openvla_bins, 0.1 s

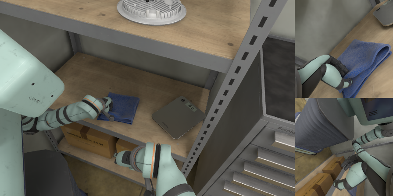R -53 206 616, 12 41 90, -95 -20 22, 41, tips 12 13 104, 18 66 105, 3 66 106. L -178 60 906, -3 58 82, -22 79 -57, 18, tips 13 -22 104, 17 -52 106, 4 -53 105. Camera 752, 6 -67 -74

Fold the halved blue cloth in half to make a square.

128 128 128 128 128 128 128 128 128 128 128 128 128 128 128 128 128 128 129 128 128 128 29 128 128 128 128 129 127 128 129 128
